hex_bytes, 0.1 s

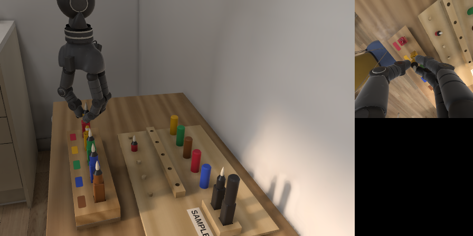R -206 366 684, 0 100 0, 94 0 -33, 8, tips 0 -18 177, 15 12 179, -15 13 178. Camera 517, 3 47 88, 100 -6 0

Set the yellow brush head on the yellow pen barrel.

8007FD840800800800F6A800800800800800800800800800
